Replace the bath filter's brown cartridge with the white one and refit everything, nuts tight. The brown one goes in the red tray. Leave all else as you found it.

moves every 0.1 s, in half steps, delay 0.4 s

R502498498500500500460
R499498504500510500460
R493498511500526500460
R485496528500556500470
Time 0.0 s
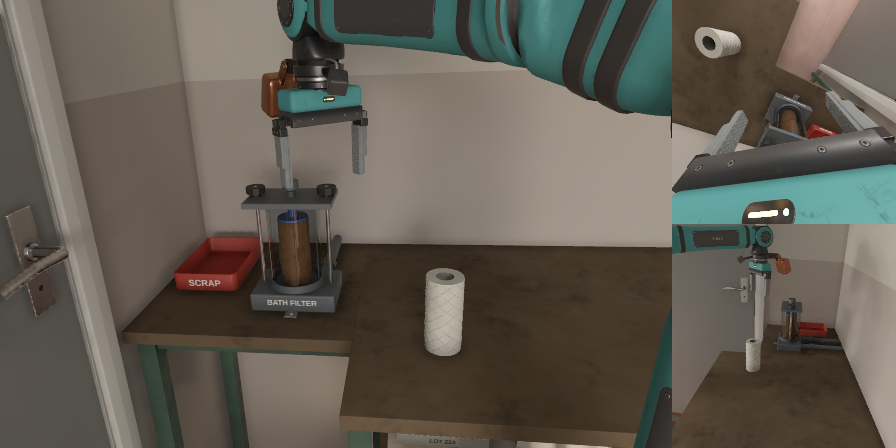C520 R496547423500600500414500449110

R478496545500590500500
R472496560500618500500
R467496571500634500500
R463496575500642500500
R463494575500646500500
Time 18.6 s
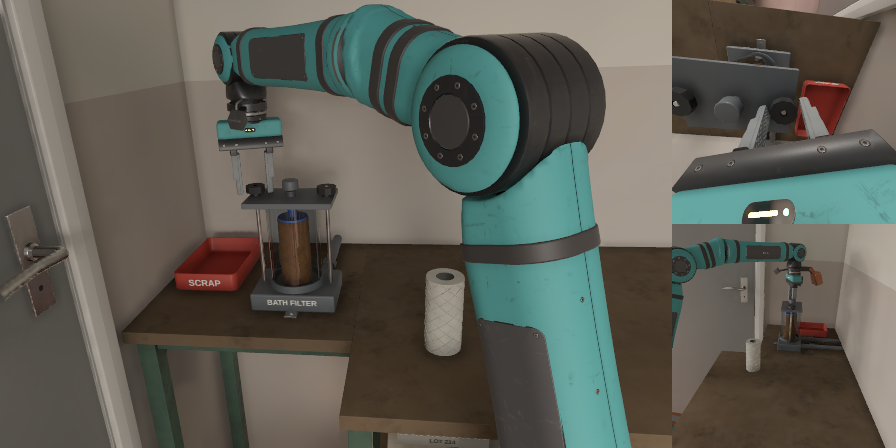C520 R463563464500600500400500490043

R502498498500622500500
R502496498500580500500
hold
hold
R500498500500504500460
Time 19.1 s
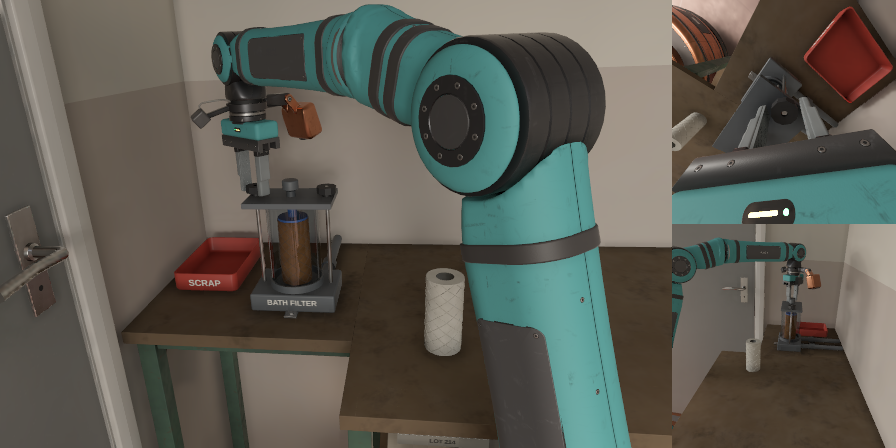C520 R463563464500600500437500577043

R502498500500500500460
R502498498500500500463
hold
R502498498500476500500
R502498498500434500500
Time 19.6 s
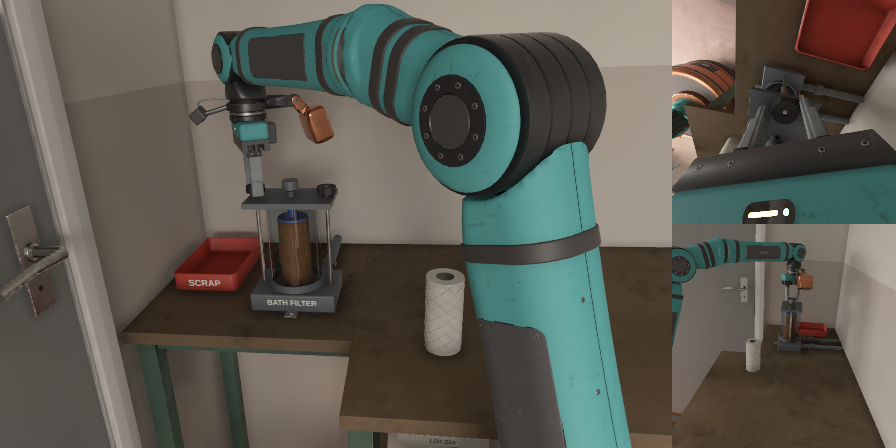C520 R463563464500600500467500595037

R502498498500394500500
R502498498500368500500
R502498498500360500500
R502498498500356500500
R502498498500356500500
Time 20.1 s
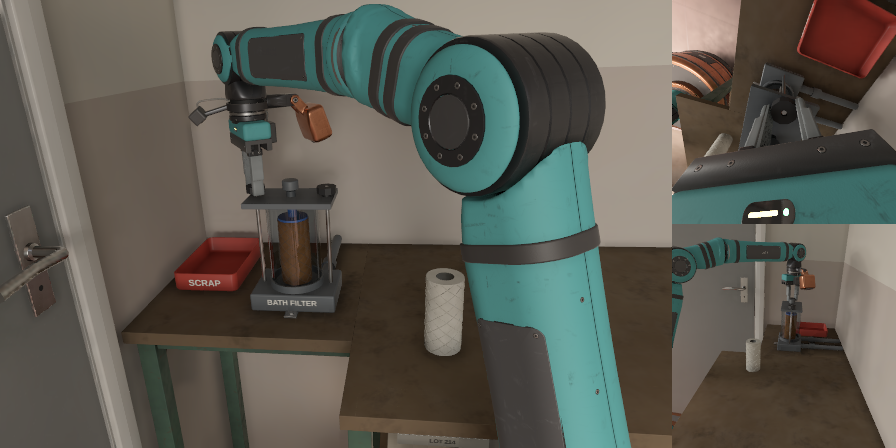C520 R462563464500600500452500588032

R502498498500354500500
R500498498500354500500
R500498498500354500500
R500498498500354500500
R500498498500354500500
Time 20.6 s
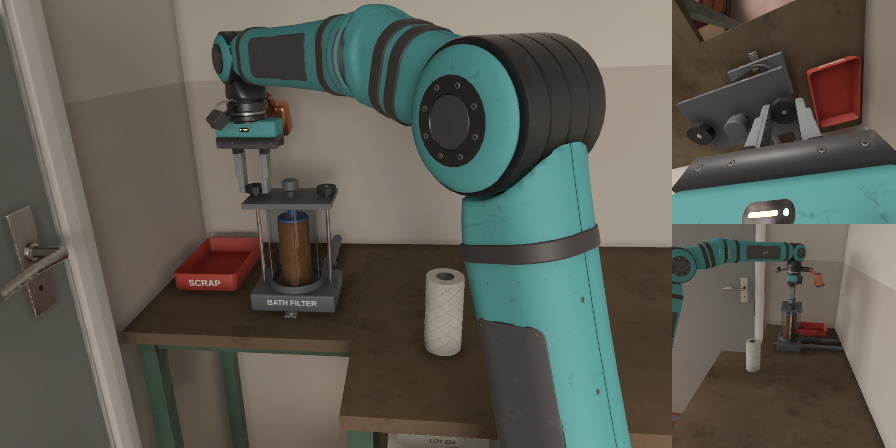C520 R463563464500600500401500512032

R500498498500354500500
R500498498500354502500
R500498498500354502500
R500498498500354502500
R498498496500354502500
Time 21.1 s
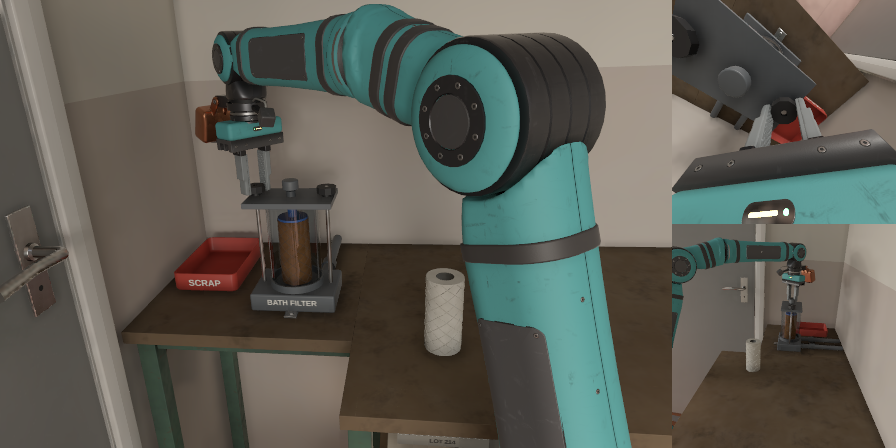C520 R463563464500600500435500424032

R498498496500354502500
R498498496500354502500
R498498496500354502500
R499498496500354502500
R499498496500354502500
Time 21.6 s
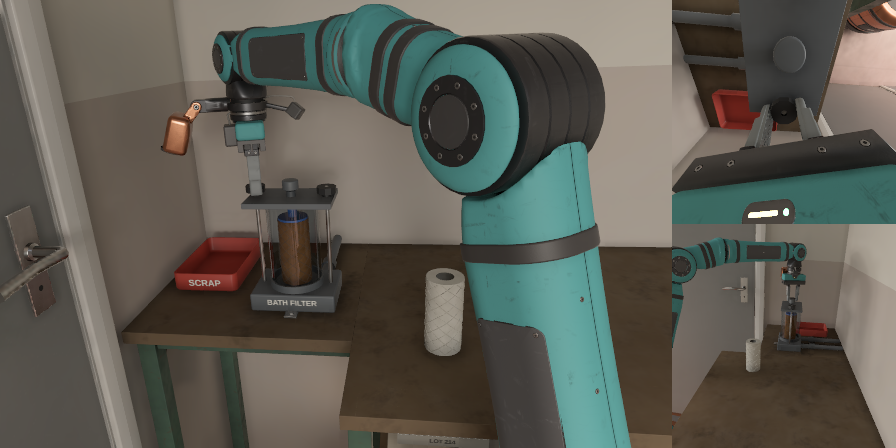C520 R463562464500600500527500404032

R499498494500354502500
R499498494500354502500
R499498494500378500500
R499498494500420500500
hold
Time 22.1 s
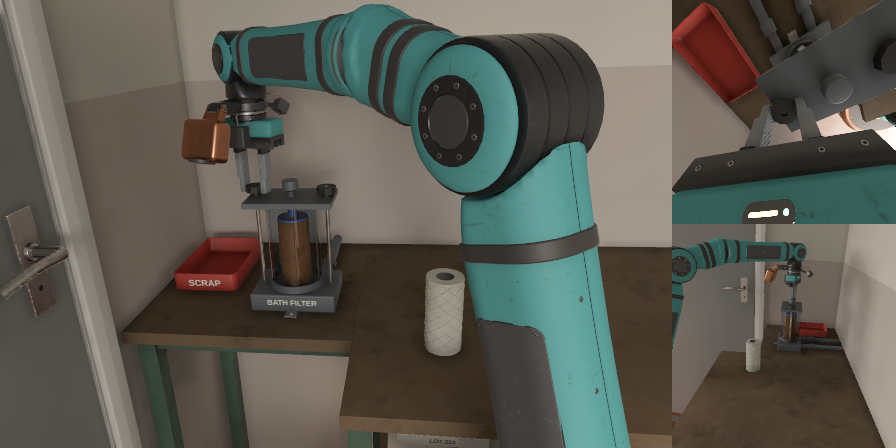C520 R463562464500600500595500469032

hold
hold
hold
hold
R500498498
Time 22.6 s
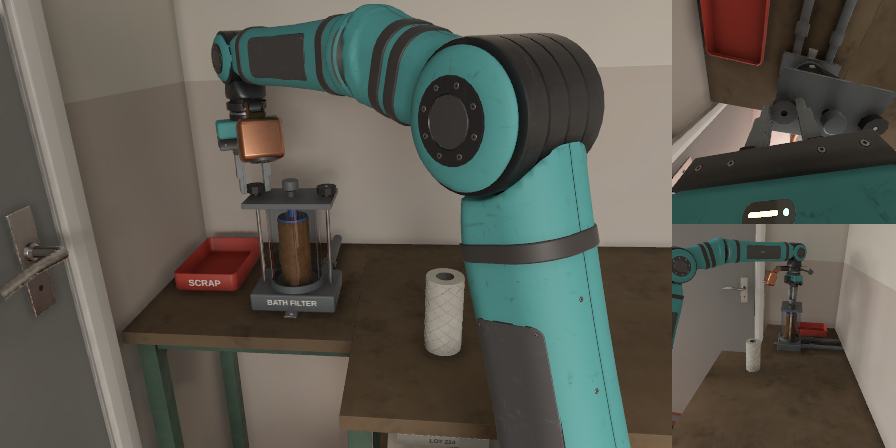C520 R463562464500600500595500532032

hold
hold
hold
R500498498500500500500
hold
hold
hold
R500498498500500500511
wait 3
R502496498500510500500
R503498496500548502500
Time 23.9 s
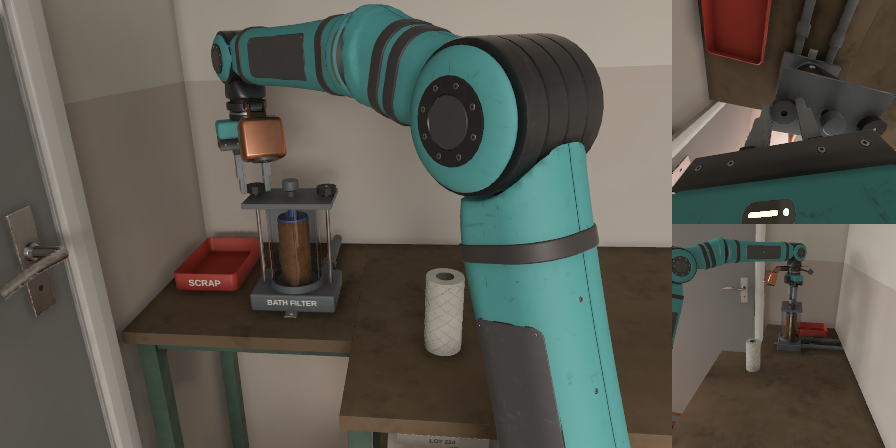C520 R463562464500600500594500533032

R503498496500590502500
R503498496500624502500
R501498496498638500500
R500498498498644500500
R500498498498646500500
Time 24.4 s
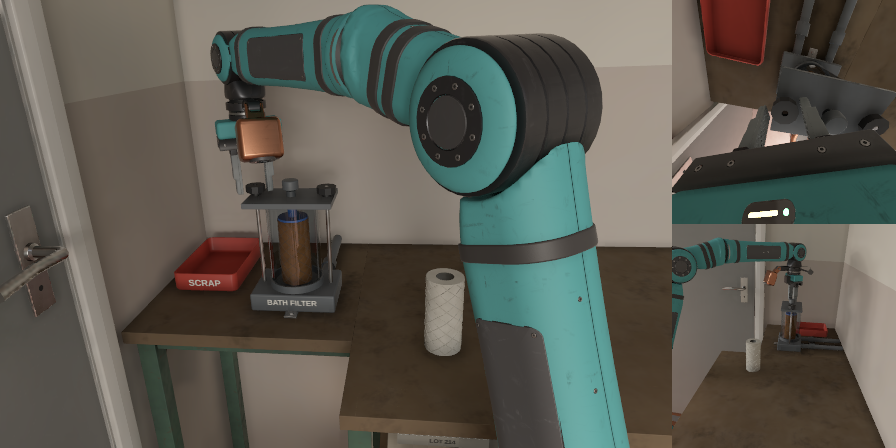C520 R462562464500600500595500531043

R502496498500646500500
R502496498500646500500
R502496498500646500500
R502498498500646500500
R502498498500646500500
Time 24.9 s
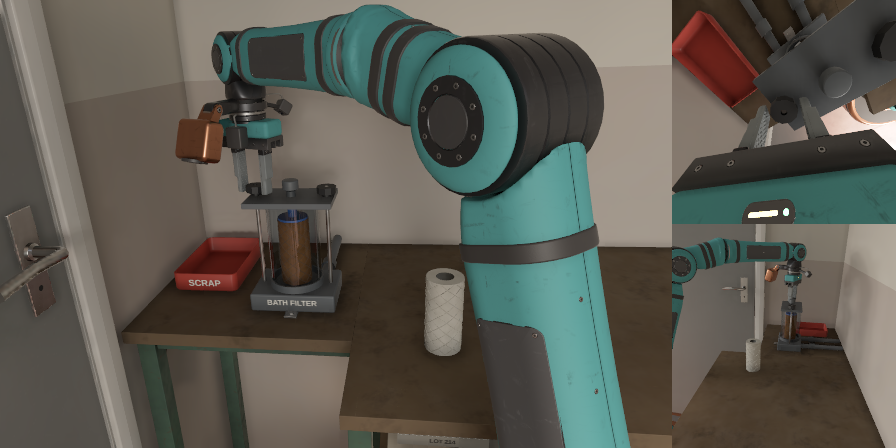C520 R463563464500600499582500443043

R502498498502644500500
R502498498502644500500
R500498498502644500500
R500498498500646500500
R500496498500646500500
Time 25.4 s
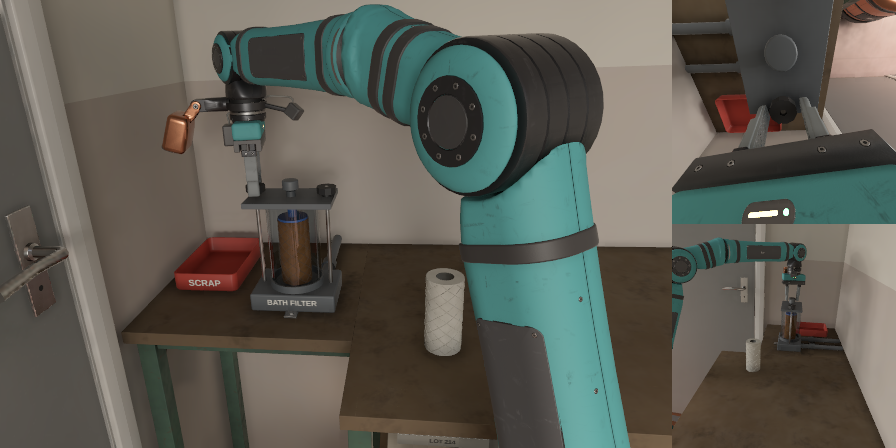C520 R463562464500600499498499400043

R502496500500646500500
R502496500500646500500
R502498498500646500500
R502498498500646498500
R502498498500646498500
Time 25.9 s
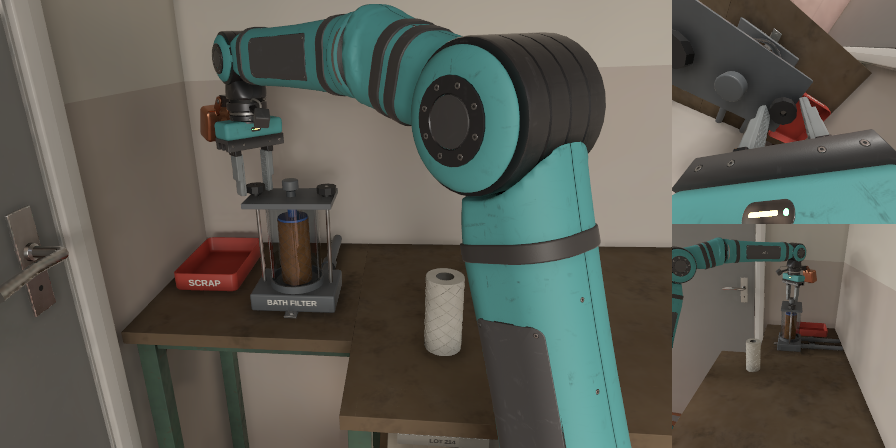C520 R463563464500600500416499446043

R500498498500646498500
R500498498500646500500
R500498498500634500500
R502498498500596500500
R502498500500554500500
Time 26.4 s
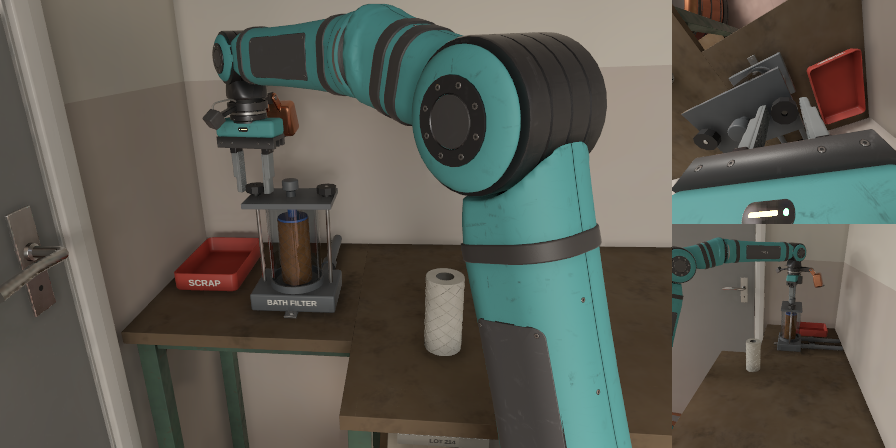C520 R463562464500600500409500540043

hold
R500496498500508500460
R500496498500502500460
R502496498500500500463
hold
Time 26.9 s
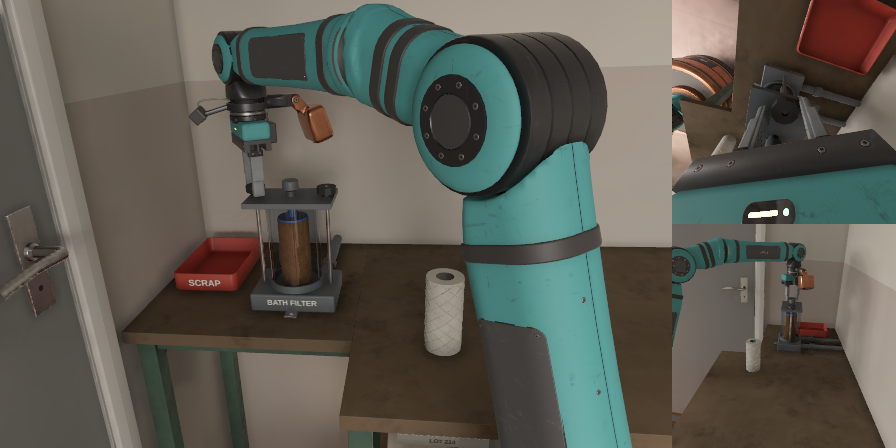C520 R463563464500600500462500592043

R502496498498490500500
R501496496500452500500
R501496496500408500500
R501496496500374500500
R501496496500358500500
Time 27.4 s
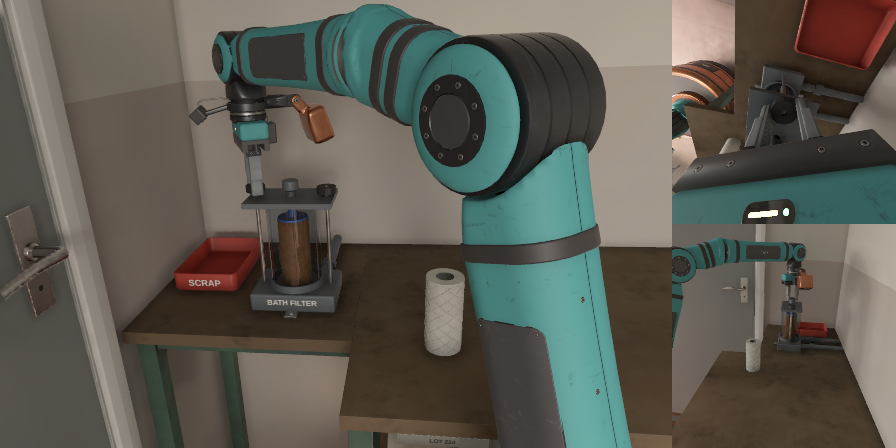C520 R463563464500600500468500595032

R502496498500354500500
R502494498500352500500
R502494498500352500500
R502494498500352500500
R500494498500352500500
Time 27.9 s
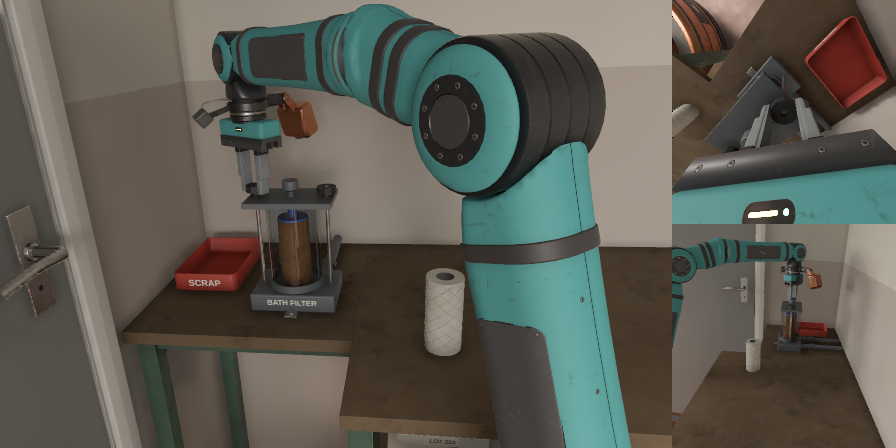C520 R463563464500600500422500563032

R500494498500352500500
R500494498500352502500
R500494498500352502500
R500492498500352502500
R500492498500352502500
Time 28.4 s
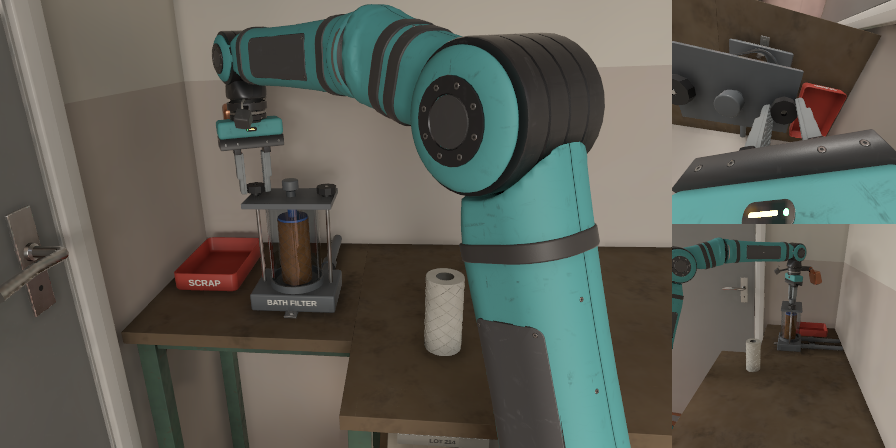C520 R463562464500600500408500460032

R499492496500352502500
R499492496500352502500
R499492496500352502500
R499492496500352502500
R499492496500352502500
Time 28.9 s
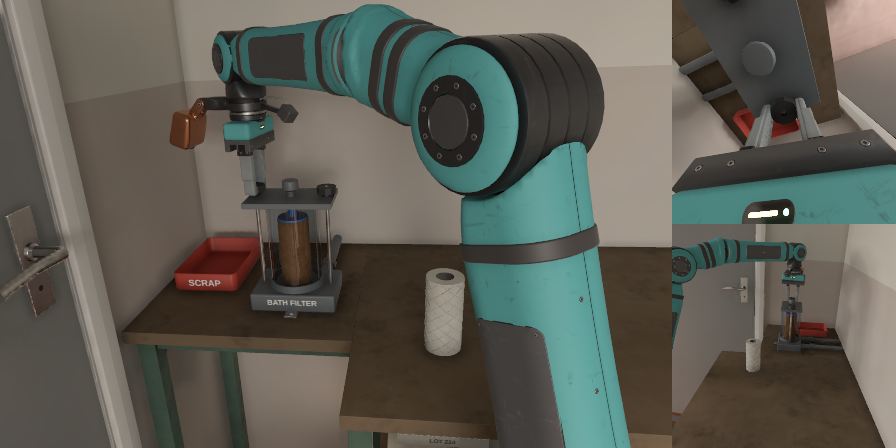C520 R463562464500600500484500401032

R499492496500352502500
R499490496500352502500
R499490496500362500500
R499492496500402500500
R499498496498444498500
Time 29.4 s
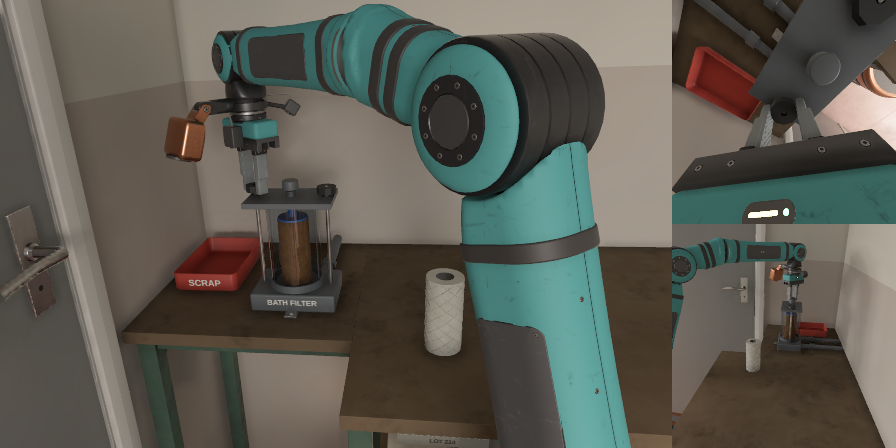C520 R463562464500600500574500433032

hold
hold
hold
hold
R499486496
